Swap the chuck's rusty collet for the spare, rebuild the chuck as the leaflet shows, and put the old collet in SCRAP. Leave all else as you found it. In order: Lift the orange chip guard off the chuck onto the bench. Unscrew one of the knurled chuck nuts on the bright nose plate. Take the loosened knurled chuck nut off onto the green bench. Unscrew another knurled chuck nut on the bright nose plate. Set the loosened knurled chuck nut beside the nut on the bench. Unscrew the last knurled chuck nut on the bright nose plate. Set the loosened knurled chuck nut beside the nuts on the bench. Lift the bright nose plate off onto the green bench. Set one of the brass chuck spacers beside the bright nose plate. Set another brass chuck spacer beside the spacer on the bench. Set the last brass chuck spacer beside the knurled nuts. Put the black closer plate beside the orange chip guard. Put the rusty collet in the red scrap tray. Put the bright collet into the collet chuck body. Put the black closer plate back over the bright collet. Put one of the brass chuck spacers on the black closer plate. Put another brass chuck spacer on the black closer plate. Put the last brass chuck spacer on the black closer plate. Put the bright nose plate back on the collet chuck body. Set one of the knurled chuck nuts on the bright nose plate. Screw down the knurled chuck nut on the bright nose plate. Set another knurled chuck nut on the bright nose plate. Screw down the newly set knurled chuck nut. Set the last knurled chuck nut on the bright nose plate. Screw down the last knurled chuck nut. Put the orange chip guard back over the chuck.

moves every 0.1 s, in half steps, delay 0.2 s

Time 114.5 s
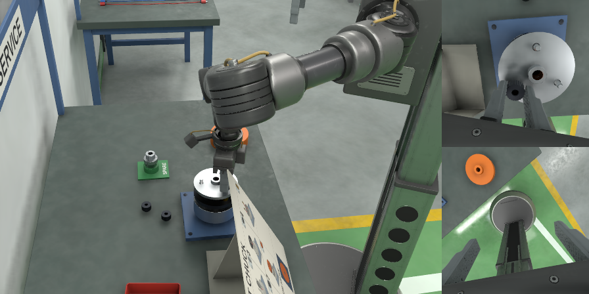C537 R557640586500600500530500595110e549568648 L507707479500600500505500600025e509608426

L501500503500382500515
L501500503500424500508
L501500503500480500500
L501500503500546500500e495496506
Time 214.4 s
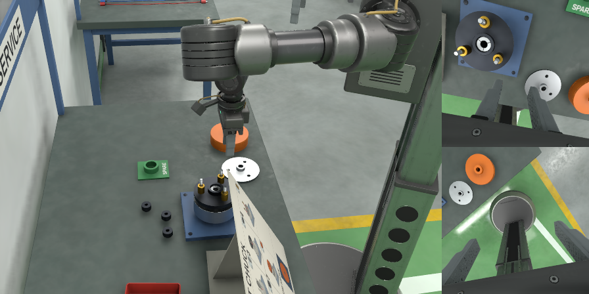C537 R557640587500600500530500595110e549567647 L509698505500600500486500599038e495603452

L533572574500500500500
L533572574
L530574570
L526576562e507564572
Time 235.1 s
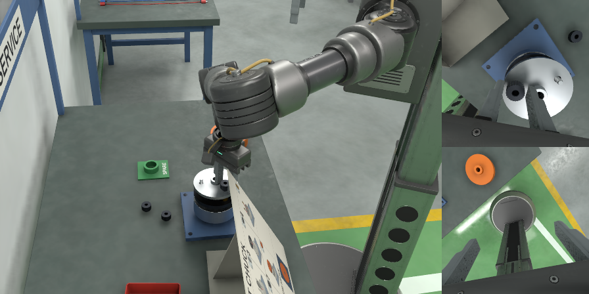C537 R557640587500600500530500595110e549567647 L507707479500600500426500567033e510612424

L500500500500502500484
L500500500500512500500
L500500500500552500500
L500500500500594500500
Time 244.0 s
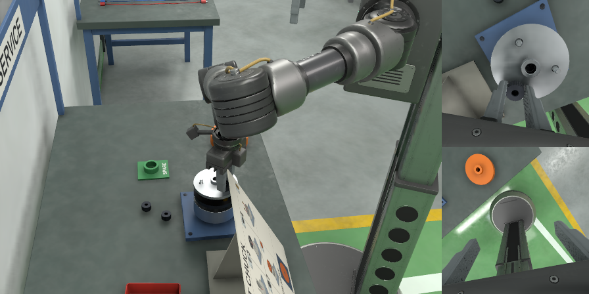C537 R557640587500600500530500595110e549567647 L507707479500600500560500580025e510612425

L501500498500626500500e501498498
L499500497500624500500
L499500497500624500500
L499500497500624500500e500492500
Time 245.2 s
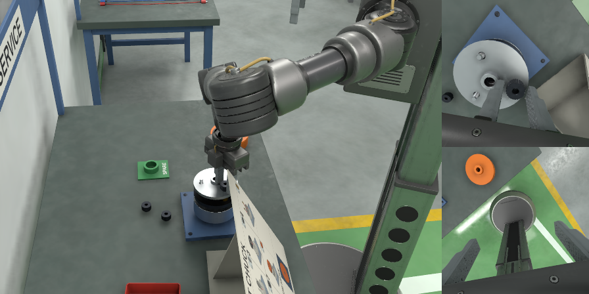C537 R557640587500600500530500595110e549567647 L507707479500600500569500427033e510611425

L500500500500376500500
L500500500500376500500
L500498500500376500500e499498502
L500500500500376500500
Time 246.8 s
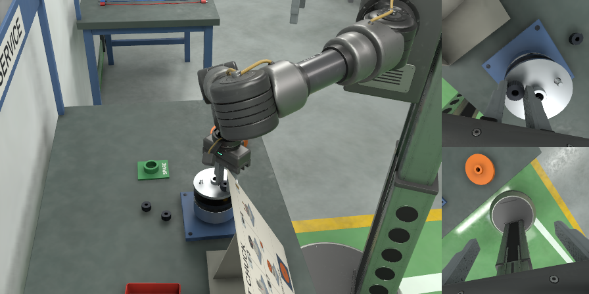C537 R557640587500600500530500595110e548567647 L507707479500600500426500568025e511612424

L502500501500618500500
L502500501500626500500
L502500501500626500500
L502500501500626500500e498498499
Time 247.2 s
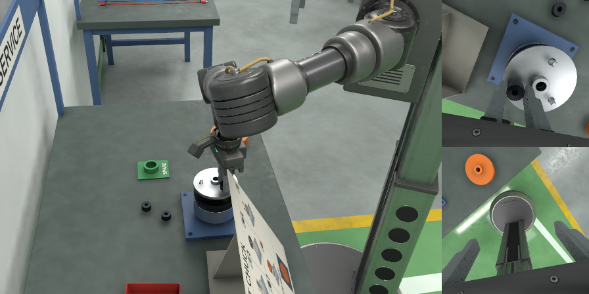C537 R557640587500600500530500595110e548567647 L507707479500600500478500598025e510611425

L501500498500624500500
L501500498500624500500
L501500498500624500500e501496503
L501500498500624500500
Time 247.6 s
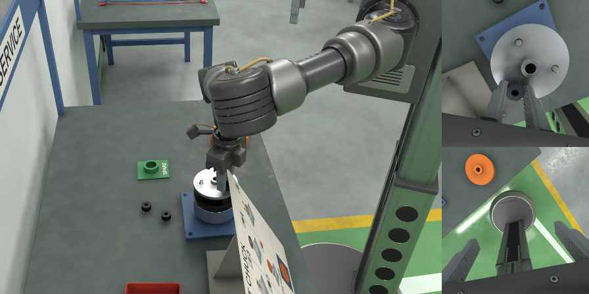C537 R557640587500600500530500595110e549567647 L507707479500600500560500580025e510611425

L501500498500624500500
L499500497500624500500
L499500497500624500500e501496498
L499500497500624500500
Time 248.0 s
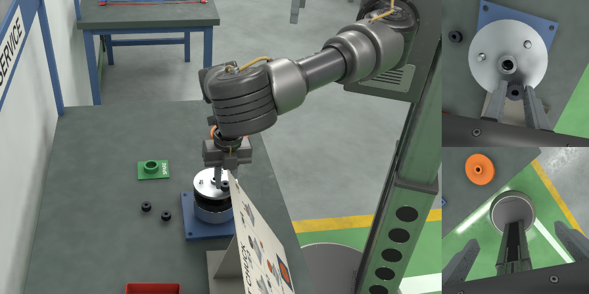C537 R557640587500600500530500595110e548567647 L507707479500600500600500506025e510611425

L499500497500624500500
L497500496500618500515
L497500496500574500508
L496500498500520500500
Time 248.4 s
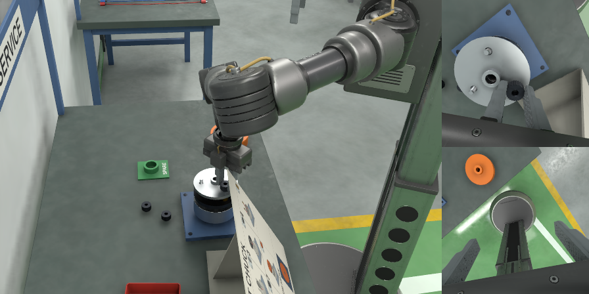C537 R557640587500600500530500595110e549567647 L507707479500600500570500429025e510611425

L498500499500454500500e497492505
L500498500500406500500
L501498503500382500500
L502500501500376500500
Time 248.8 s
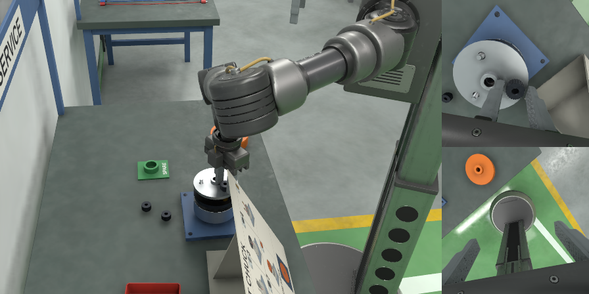C537 R557640586500600500530500595110e549567647 L507707479500600500569500428033e510611425

L500500500500374500500
L501500498500374500500e499498506
L500500500498374499500
L500498500500376500500
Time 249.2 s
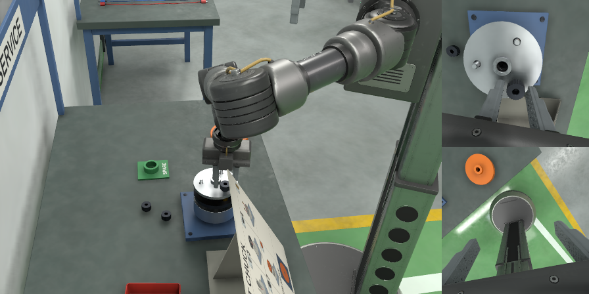C537 R557640587500600500530500595110e548567647 L507707479500600500600500494033e510611424

L499498502500376500500
L502500501500376500500e499498502
L500500500500376500500
L500500500500376500500
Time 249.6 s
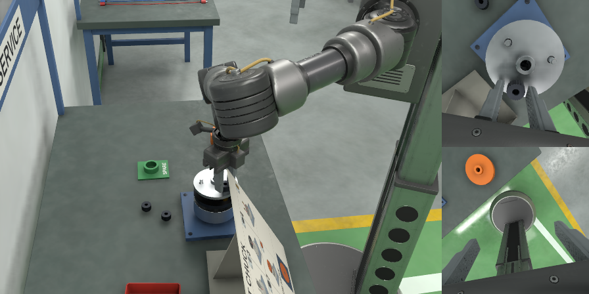C537 R557640587500600500530500595110e549567647 L507707479500600500570500572033e510611424

L500500500500374500500
L500498500498376499500
L500498500498376499500e497498501
L502500501500384500500
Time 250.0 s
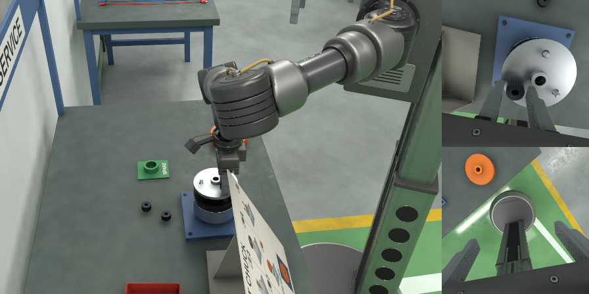C537 R557640587500600500530500595110e548567647 L507707479500600500480500598033e511612424

L502500501500422500500
L500500500500468500500
L500500500500494500500
hold
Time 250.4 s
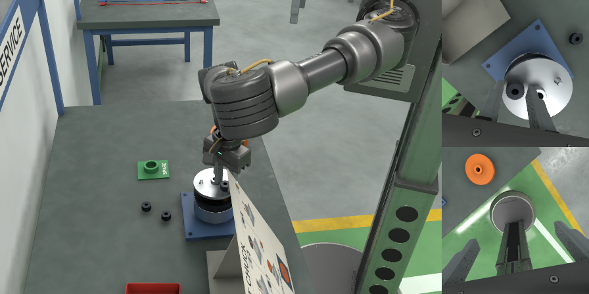C537 R557640587500600500530500595110e548567647 L507707479500600500425500566033e511612424

hold
L500500500500502500484
L500500500500512500500
L500500500500552500500
L500500500500594500500e497494505
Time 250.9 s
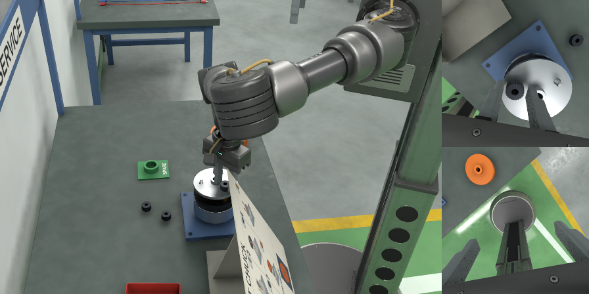C537 R557640587500600500530500595110e548567647 L507707479500600500425500566033e511612424

L500500500500618500500
L500500500500624500500
L500500500500624500500
L500500500500626500500e497496501
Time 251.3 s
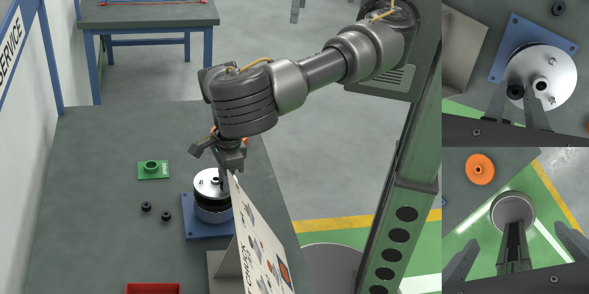C537 R557640587500600500530500595110e548567647 L507707479500600500469500595025e510611425

L500500500500624500500
L500500500500624500500
L501500498500624500500
L501500498500626500500e500494500
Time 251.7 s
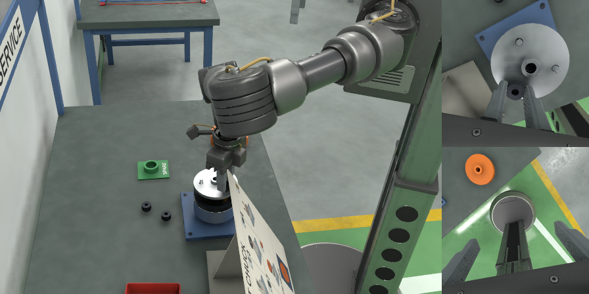C537 R557640587500600500530500595110e549567647 L507707479500600500560500580025e510611425

L501500498500626500500
L499500497500624500500
L499500497500624500500
L498500499500624500500e499496502
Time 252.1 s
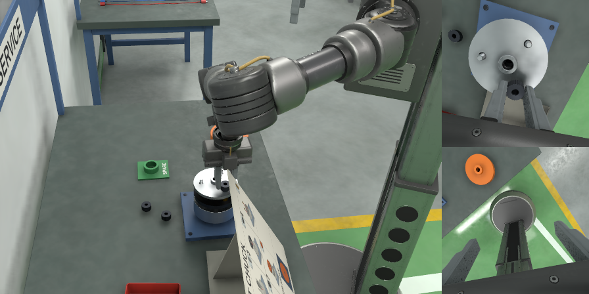C537 R557640587500600500530500595110e548567647 L507707479500600500599500517025e510611425

L498500499500626500500
L498500499500616500515
L498500499500574500508
L498500499500522500500
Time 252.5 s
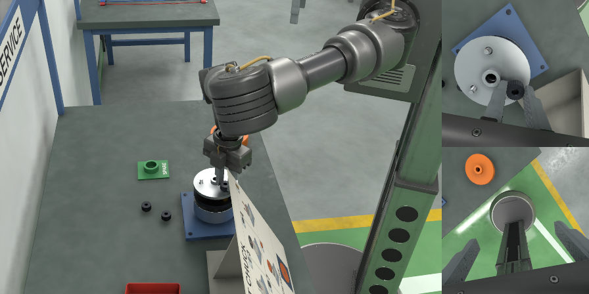C537 R557640587500600500530500595110e548567647 L507707479500600500570500429025e510611425

L500500500500456500500
L500498500500406500500e499498502
L500498500500380500500
L500498500500376500500
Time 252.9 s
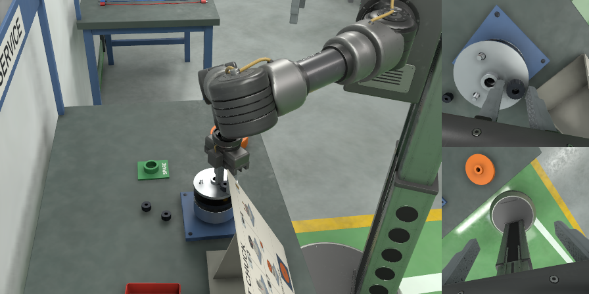C537 R557640587500600500530500595110e548567647 L507707479500600500562500422033e510611425

L502500501500376500500e498498499
L503500499500376500500
L500500500500376500500
L500500500500376500500
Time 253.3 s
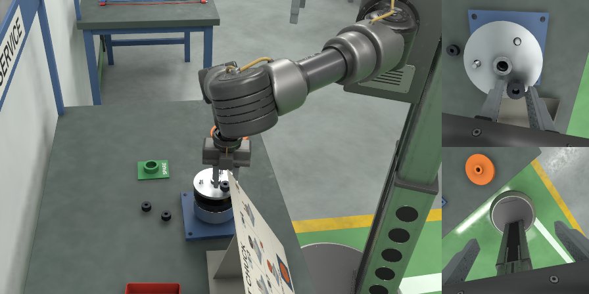C537 R557640587500600500530500595110e549567647 L507707479500600500600500505033e510611425

L500500500500376500500e498496504
L500500500500376500500
L499498502500376500500
L502500501500376500500
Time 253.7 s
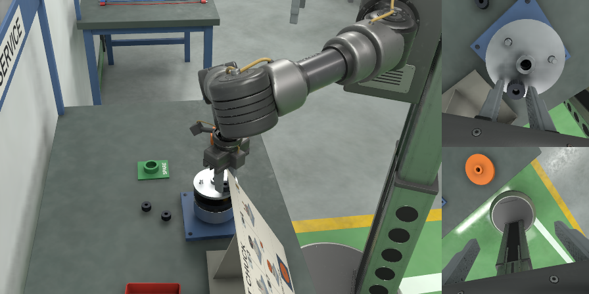C537 R557640587500600500530500595110e549567647 L507707479500600500562500579033e510611425

L502500501500376500500
L500500500500374500500e499498502
L500498500500374500500
L500498500500384500467
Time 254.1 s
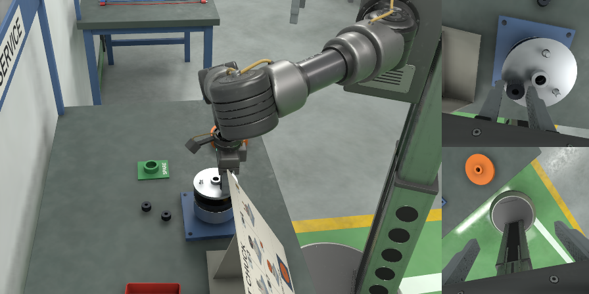C537 R557640587500600500530500595110e549567647 L507707479500600500481500598033e510612424

L500500500500426500500
hold
hold
hold
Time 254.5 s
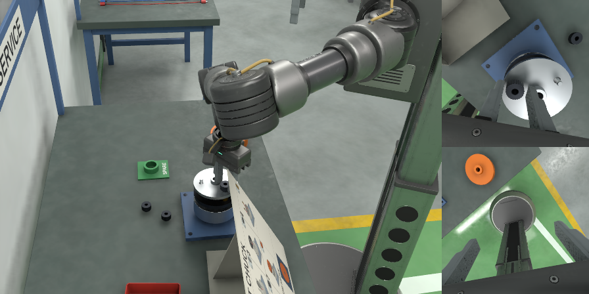C537 R557640587500600500530500595110e548567647 L507707479500600500425500567033e511612424

hold
hold
hold
hold
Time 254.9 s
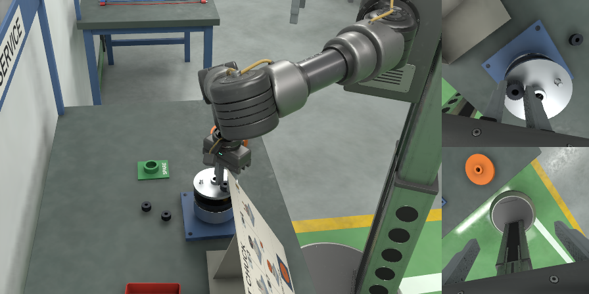C537 R557640587500600500530500595110e548567647 L507707479500600500425500567025e511612424

L500500500500546500500
L500500500500592500500
L500500500500616500500e497492501
L500500500500618500500
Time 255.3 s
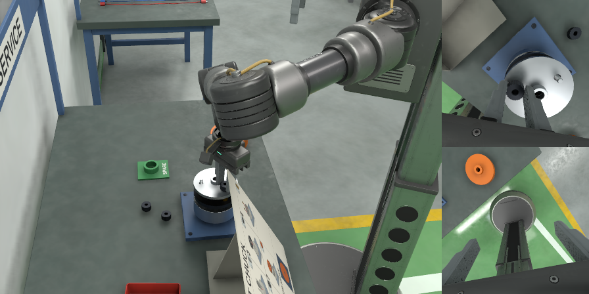C537 R557640587500600500530500595110e548567647 L507707479500600500440500580025e511612424

L500500500500618500500
L500500500500614500500
L501500498500602500500
L501500498500590500500
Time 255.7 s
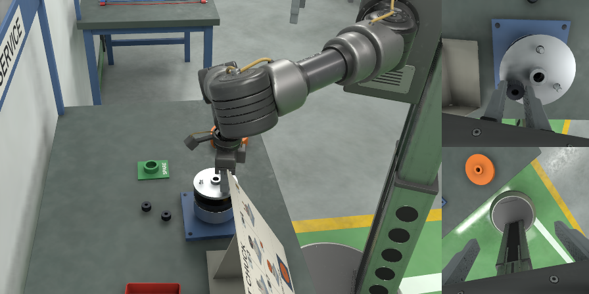C537 R557640587500600500530500595110e549567648 L507707479500600500507500600025e510611425

L501500498500584500500e499494502
L501500498500582500500
L501500498500582500500
L501500498500580500500
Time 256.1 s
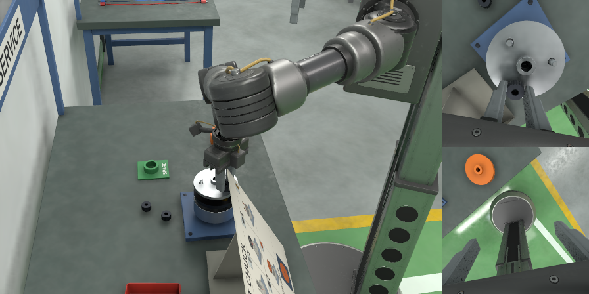C537 R557640587500600500530500595110e549567647 L507707479500600500566500575025e510612425

L501500498500582500500
L499500497500582500500
L499500497500580500500e500496500
L499500497500580500500
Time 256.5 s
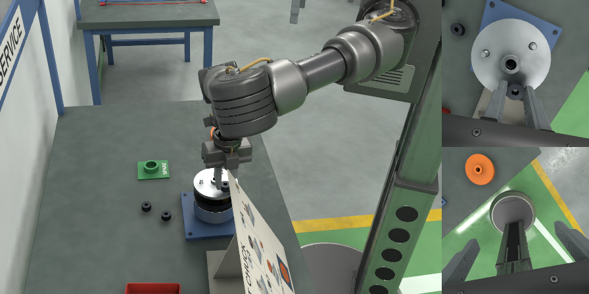C537 R557640587500600500530500595110e549567647 L507707479500600500598500521025e510611425

L499500497500580500500
L499500497500582500500
L499500497500582500500e500496500
L499500497500578500500
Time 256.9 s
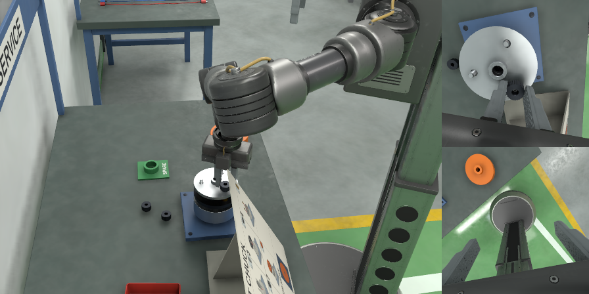C537 R557640587500600500530500595110e549567647 L507707479500600500594500467025e510611425

L499500497500560500500
L499500497500542500500
L498500499500528500500
L500500500500500500500
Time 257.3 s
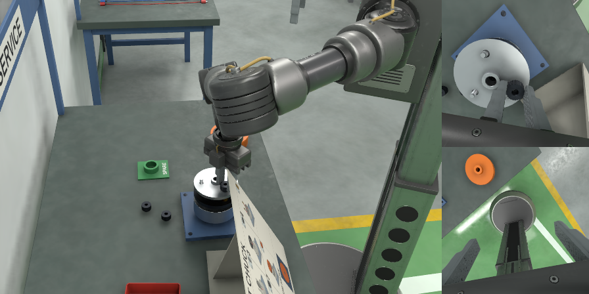C537 R557640587500600500530500595110e549567647 L507707479500600500571500430025e510611425

hold
hold
hold
hold
